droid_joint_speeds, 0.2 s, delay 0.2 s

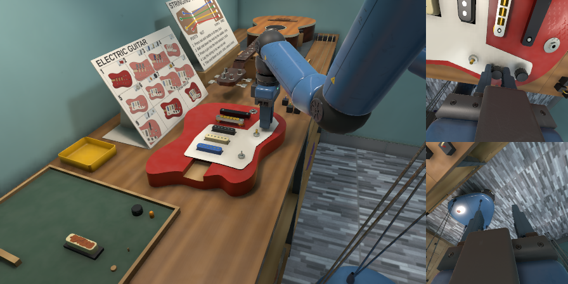R joints 32 -4 116 0 -112 -29, 355 -386 114, 1 0 -100, -5 -100 0, 60. L joints -31 17 84 0 -100 53, 471 -22 74, 0 0 -100, 37 -93 0, 24. Torso joints 771. Base. Camera 8 630 529, 61 -57 -55, -70 -71 -4

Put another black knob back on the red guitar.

[0.00, 0.00, 0.00, 0.00, 0.00, 0.00, 0.36, 0.00, 0.00, 0.01, 0.00, 0.00, 0.00, 0.62, 0.000, 0.000, 0.000, 0.00]
